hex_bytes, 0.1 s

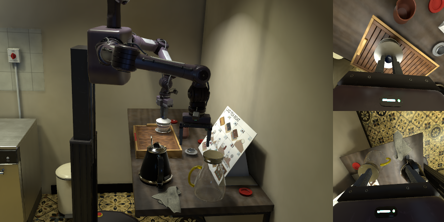R 143 525 1212, 1 100 0, -100 1 5, 98. L 18 640 1849, 0 100 0, 60 0 -80, 20. Base. Camera 1640, 2 31 95, 100 -6 0

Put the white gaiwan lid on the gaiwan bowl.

7FD7FB8018008008001B280780C82A800800800E38800800800
